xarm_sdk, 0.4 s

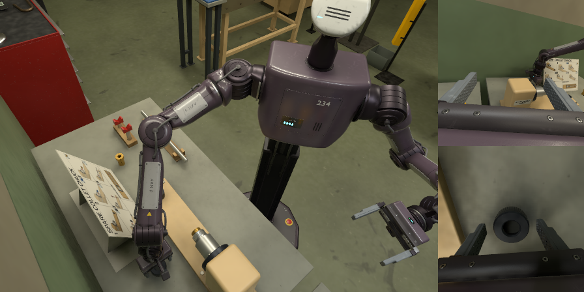R 521 -381 851, 0 1 -100, 78 -62 -1, 82. L 439 198 1238, 53 -84 -11, -83 -54 10, 110. Base. Camera 814 -148 1928, -64 -10 -77, -22 98 5
right.set_servo_cartesian([521.2, -381.3, 851.5, -179.6, -0.1, 51.3])
right.set_gripper_position(631)
left.set_servo_cartesian([438.7, 198.3, 1237.6, 137.7, -81.1, -15.0])
left.set_gripper_position(850)
base.move(0.0, 0.0, 0.0)

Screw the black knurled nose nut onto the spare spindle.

right.set_servo_cartesian([521.1, -380.9, 839.5, -179.7, -0.2, 51.3])
left.set_servo_cartesian([438.6, 198.4, 1237.6, 137.6, -81.1, -15.0])
